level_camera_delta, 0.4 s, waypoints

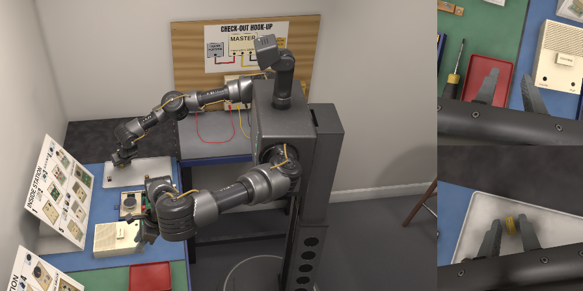R -450 1356 1534, -31 84 44, 82 0 57, 28. L -278 1228 967, -47 88 -6, -13 0 99, 36. Base. Camera 1382, 0 63 78, 100 0 0

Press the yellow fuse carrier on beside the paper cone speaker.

R500500500500501500472 L500500500
